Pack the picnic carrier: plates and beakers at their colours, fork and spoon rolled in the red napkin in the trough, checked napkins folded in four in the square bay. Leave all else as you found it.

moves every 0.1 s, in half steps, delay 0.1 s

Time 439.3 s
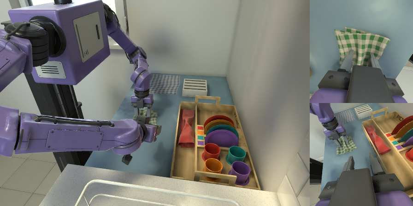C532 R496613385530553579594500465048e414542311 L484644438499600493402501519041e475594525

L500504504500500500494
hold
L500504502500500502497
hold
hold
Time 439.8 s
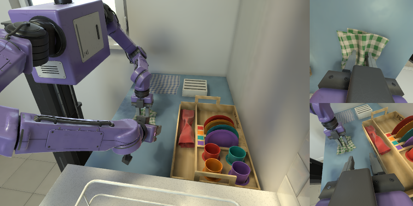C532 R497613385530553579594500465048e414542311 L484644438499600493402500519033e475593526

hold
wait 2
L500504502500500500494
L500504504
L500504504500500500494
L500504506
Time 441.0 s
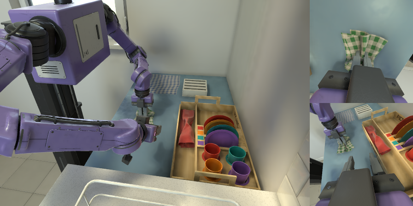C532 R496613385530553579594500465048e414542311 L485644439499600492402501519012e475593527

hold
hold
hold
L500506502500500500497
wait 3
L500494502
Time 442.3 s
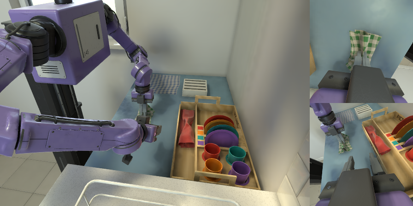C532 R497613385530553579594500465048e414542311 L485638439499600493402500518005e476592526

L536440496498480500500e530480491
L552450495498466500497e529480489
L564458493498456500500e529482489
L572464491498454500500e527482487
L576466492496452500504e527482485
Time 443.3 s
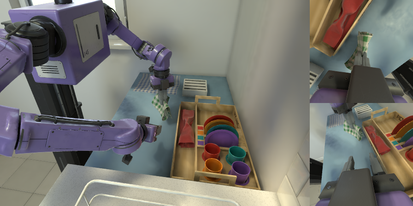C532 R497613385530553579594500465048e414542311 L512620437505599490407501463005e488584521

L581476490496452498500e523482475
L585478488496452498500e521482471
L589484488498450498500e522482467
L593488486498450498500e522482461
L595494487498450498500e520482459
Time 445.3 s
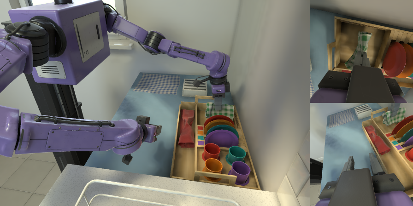C532 R497613385530553579594500465048e414542311 L570624428516599497481500402004e500565487

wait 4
L502504506
L501510512
L505518520
L505524526
L507530526
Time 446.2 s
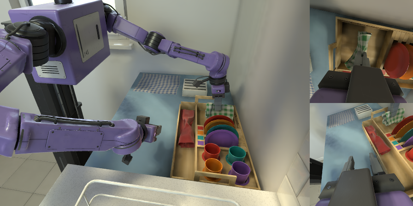C532 R497613385530553579594500465048e414542311 L570625430516599497481500402004e500565489

L505532524
L503534516
L502532506e492512494
L500530498
L498526490
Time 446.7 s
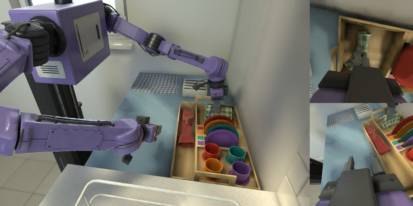C532 R497613385530553579594500465048e413542311 L571632434515599497481500402004e499568490

L497520486
L497516482
L495512480
L495512480
L495514482
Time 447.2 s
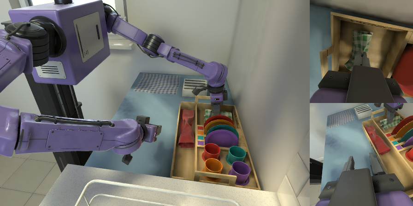C532 R497613385530553579594500465048e413542311 L570636430515599497481500402004e498567485

L497516486
L499518488
L498518492
L498516494
L498514496
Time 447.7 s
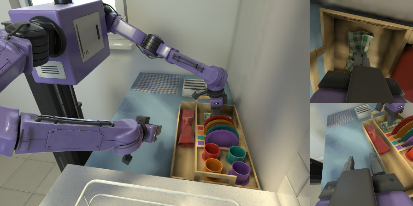C532 R497613385530553579594500465048e413542311 L570639428515599497481500402005e498566481

hold
hold
hold
hold
L500502502
L502498506
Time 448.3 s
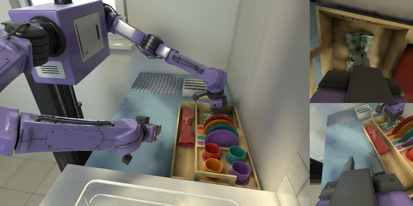C532 R496613385530553579594500465048e414542311 L570640427516599497481500402004e497566479

L503496512
L503496518
L505496524
L505498528
L505500530
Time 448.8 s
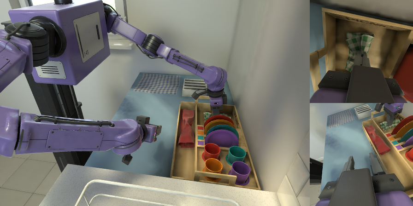C532 R497613385530553579594500465048e413542311 L570639430516599497481500402004e498567483

L505500528
L505500524
L505500518e497510514
Le496508504
L502500506
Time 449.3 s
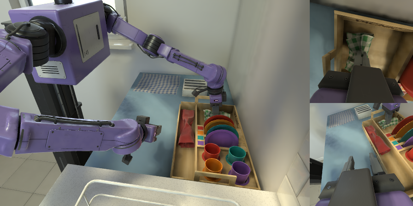C532 R497613385530553579594500465048e413542311 L571639435515599497481500402004e498569489

hold
hold
hold
L498500498500500500510
L498498494500500500514
L498498492
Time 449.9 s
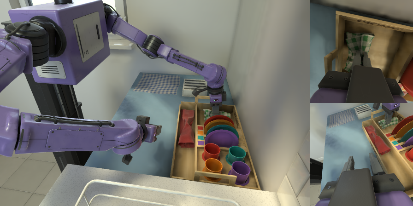C532 R497613385530553579594500465048e414542311 L571639436515599497481500402019e498569489

L498496490500500500510
L498496490
L498496490
L498496494
hold
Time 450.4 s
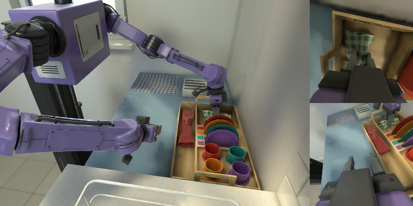C532 R497613385530553579594500465048e414542311 L571639433515599497481500402028e498569487

hold
hold
L500506502500500500497
L500512504500500500496
L500512504
L500508504500500500496
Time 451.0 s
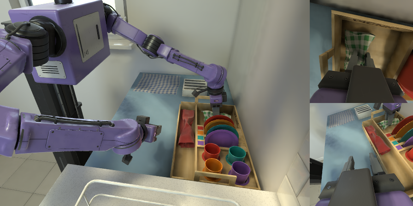C532 R497613385530553579594500465048e414542311 L571639433515599497481500402024e498569487

hold
L500502502500500500496
hold
L500500500500500500496
L500500500
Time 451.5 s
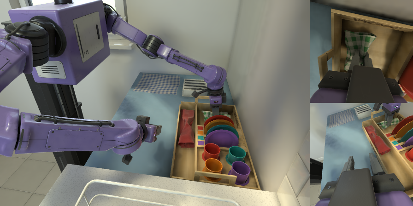C532 R497613385530553579594500465048e414542311 L571640434515599497481500402013e498569487

L500500500500500500497
hold
L500498500500500500497
L500490500
L500480500
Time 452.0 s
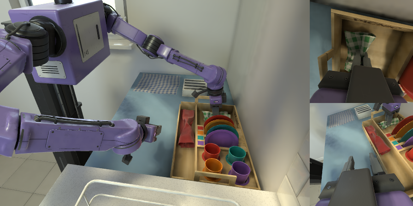C532 R497613385530553579594500465048e414542311 L571640434515599497481500402010e498569487

L500472498
L500466496
L498466490
L497468484
L495474476
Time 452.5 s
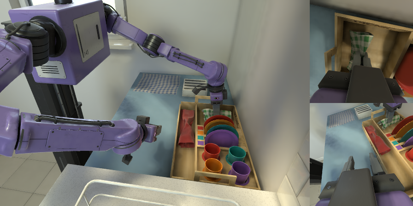C532 R497613385530553579594500465048e414542311 L571634433515599497481500402010e499567488

L493478470
L492480466
L494482466
L495486474
hold
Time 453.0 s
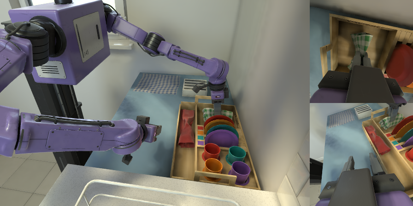C532 R497613385530553579594500465048e414542311 L570630427515599497481500402010e499564484

L498498496
hold
hold
hold
L502504498
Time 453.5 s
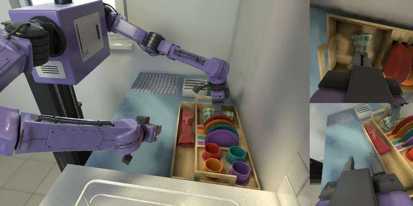C532 R497613385530553579594500465048e414542311 L569630426515599497481500402010e499564483

L506506496
L512512493
L514516493
L506516496
L496516502
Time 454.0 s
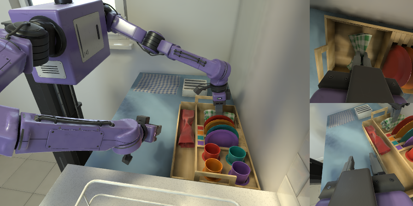C532 R497613385530553579594500465048e414542311 L571631425515599497481500402010e498562479

L486512509e498532532
L477510517
L475510521
L477508521
L493510514
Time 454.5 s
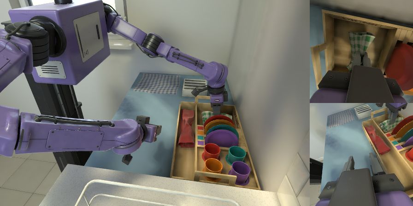C532 R497613385530553579594500465048e414542311 L568634426516599497481500402010e498567484

L512510509
L526512503
L530510503
L528508503
L522506503
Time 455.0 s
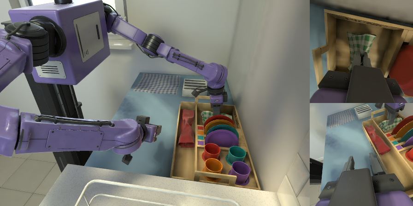C532 R497613385530553579594500465048e414542311 L570636428515599497481500402010e498566483

hold
hold
hold
L502500500
hold
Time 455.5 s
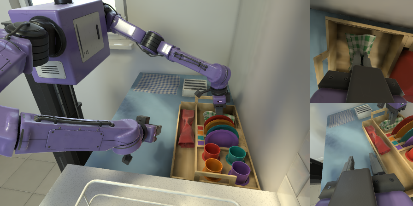C532 R497613385530553579594500465048e414542311 L573637429515599497481500402010e498563477

hold
hold
hold
L498500504
L496500508
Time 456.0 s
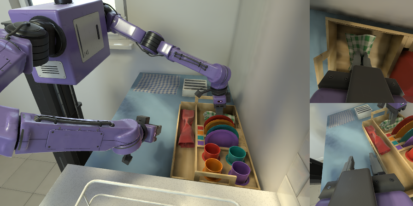C532 R497613385530553579594500465048e414542311 L573637429515599497481500402010e498562477

L491500516
L489498521
L487498523
L487500525
L489500521
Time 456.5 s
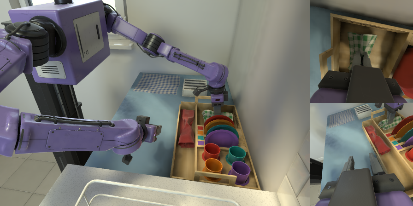C532 R497613385530553579594500465048e414542311 L571636433516599497481500402010e499568487

L491500518
hold
hold
hold
hold
L504502500
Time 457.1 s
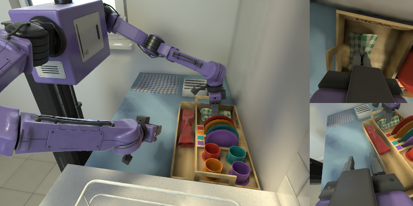C532 R497613385530553579594500465048e414542311 L570637435515599497481500402010e499569491

L508504500
L516506499
L520508499
L514508503
L502510504
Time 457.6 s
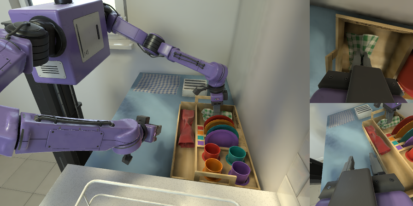C532 R497613385530553579594500465048e414542311 L572638435515599497481500402010e499567488

L490510508e495520518
L484510509
L490512508
L498512504
L506512500
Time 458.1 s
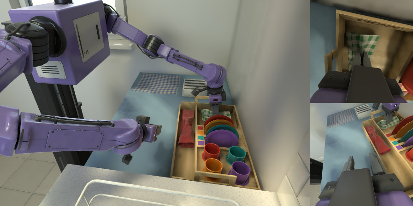C532 R497613385530553579594500465048e413542311 L571640436515599497481500402010e498570490

R500500500 L508508498
hold
hold
L502502502
hold
hold
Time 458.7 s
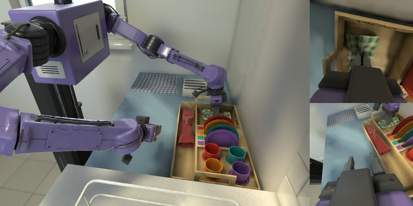C532 R496612385530553579594500465048e413542311 L572641436515599497481500402010e498569487

hold
L500506500
L500508500
L500508500
hold
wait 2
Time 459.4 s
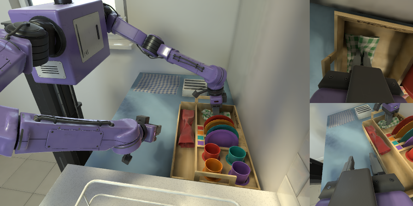C532 R496612385530553579594500465048e413542311 L572641436515599497481500402010e498569487

L500506496500498500503
L498506492500498500514
L499504486
L497500484500500500512
L497500484
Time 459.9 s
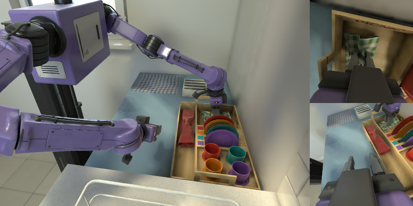C532 R497613385530553579594500465048e413542311 L572642434515599497482500402035e498568485

L497500484500500500512
L497500484
L497500484500500500512
L497500484
L497502484500500500512
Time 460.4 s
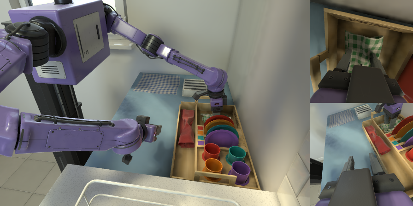C532 R497613385530553579594500465048e413542311 L571642431515599497482500402059e498567482

L497500484
L499500486
L498500490
hold
hold
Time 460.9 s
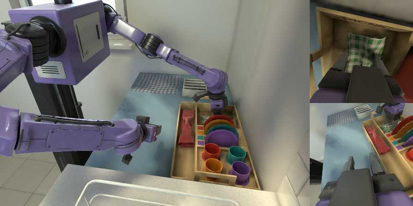C532 R497613385530553579594500465048e413542311 L571642428515599497482500402071e497565477

hold
L500492500
L500484500500500500495
L498478498
L494480496500500500493
L490486494
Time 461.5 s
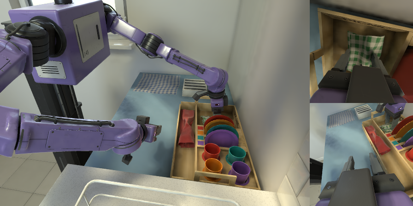C532 R497613385530553579594500465048e413542311 L571640428515599497482500402066e497565479

L488492491500500500493
L488494491
L490496492500500500493
L490500492
L492506492500502500497
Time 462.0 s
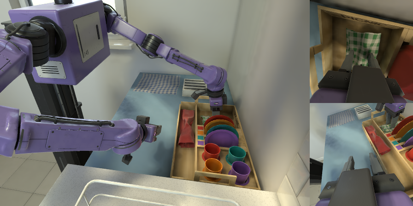C532 R497613385530553579594500465048e413542311 L569638426516599497482500402045e498566482

L494514494
L496518498
L498522500
L500522502
hold
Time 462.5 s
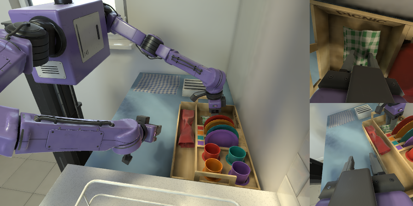C532 R497613385530553579594500465048e413542311 L567640425515599497481500402042e497567480

L500508500
hold
hold
hold
L500504504500498500508
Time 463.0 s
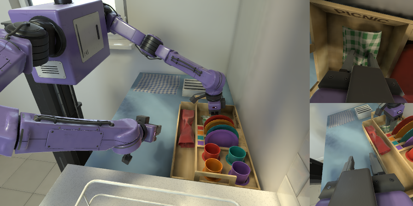C532 R496612385530553579594500465048e413542311 L568642425516599497481500402042e497567479

L502504508500498500515
L502504510e498510508
L501504512500500500507
L501504512
L503502514502500500508
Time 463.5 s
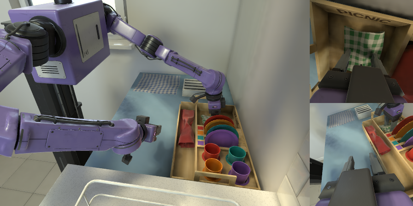C532 R496612385530553579594500465048e413542311 L568642426516599497482499402064e497568480

L503502514502500500500
L503502514502500500507
L503504514
L501504512
L502504510
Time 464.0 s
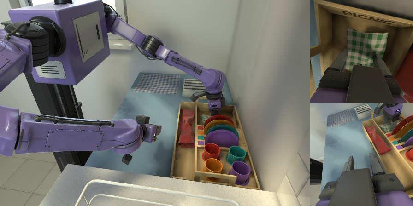C532 R496613385530553579594500465048e414542311 L568642429516599497482500402079e497569483

hold
hold
hold
L500498504
L500490504
L500480504
